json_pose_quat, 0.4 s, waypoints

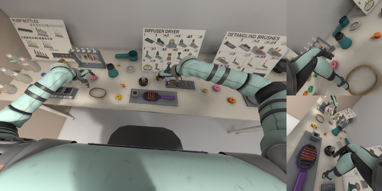R 455 -86 140, 0 1 -100, 52 86 0, 37, tips 13 2 105, 13 68 106, 5 37 61. L 455 381 116, -1 0 -100, -100 2 1, 81, tips 13 10 103, 18 -89 104, 3 -89 105. Base. Camera 95 6 630, 46 3 -89, 7 -100 0
{"right": {"position": [0.455, -0.086, 0.140], "rotation": [0.002, -0.269, -0.963, -0.003], "gripper": 0.037, "thumb": [0.013, 0.002, 0.105], "index": [0.013, 0.068, 0.106], "middle": [0.005, 0.037, 0.061]}, "left": {"position": [0.455, 0.381, 0.116], "rotation": [0.006, 0.701, -0.713, -0.004], "gripper": 0.081, "thumb": [0.013, 0.010, 0.103], "index": [0.018, -0.089, 0.104], "middle": [0.003, -0.089, 0.105]}, "base": [0.000, 0.000, 0.000]}

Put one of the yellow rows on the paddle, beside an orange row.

{"right": {"position": [0.478, -0.113, 0.139], "rotation": [0.003, -0.405, -0.914, -0.003], "gripper": 0.035, "thumb": [0.013, 0.008, 0.105], "index": [0.013, 0.071, 0.106], "middle": [0.005, 0.037, 0.063]}, "left": {"position": [0.454, 0.381, 0.116], "rotation": [0.005, 0.701, -0.713, -0.003]}}
